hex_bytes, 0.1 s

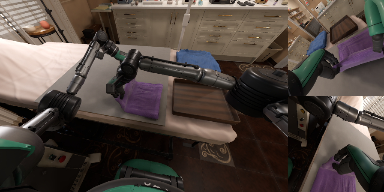R -128 369 288, 8 100 -4, -91 8 42, 4, tips 15 40 123, 21 59 125, 4 61 125, -13 56 123, -28 57 109. L -92 368 466, 7 100 -1, -100 7 1, 6, tips 16 -39 123, 21 -60 125, 4 -59 124, -13 -56 122, -28 -57 109. Base. Head 10 42. Camera 1248, -2 78 62, 100 3 0

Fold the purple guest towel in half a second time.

7E978D7E27BD804800FFF80080080080080080080080080080080080080080080081578C7E57B7801800FFF800800800800800800800800800800800800800800800800800800800800
